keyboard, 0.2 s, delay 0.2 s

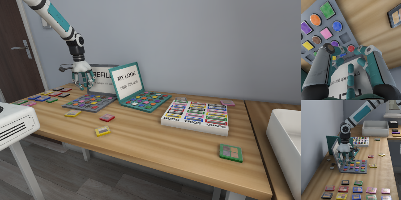R -394 262 882, 1 100 2, 27 -3 96, 42, tips 0 -31 146, 25 -8 146, 16 22 146, -17 23 146, -27 -9 146. Base. Camera 333, -2 38 92, 100 4 0

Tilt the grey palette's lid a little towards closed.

> d15 r51 w8 e1 z23 thumb 0 -2 -1 index 1 0 -1 middle 1 1 -1 ring -1 2 -1 little -2 -1 -1
